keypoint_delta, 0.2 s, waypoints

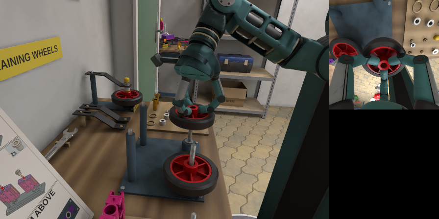R 77 226 460, 0 100 0, 64 0 77, 22, tips 0 -20 135, 17 10 136, -17 10 136. Base. Camera 329, 2 43 90, 100 -4 0

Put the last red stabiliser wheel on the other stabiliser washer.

R500527500509500511491500489t500505497i490497494m510497494 B500500500
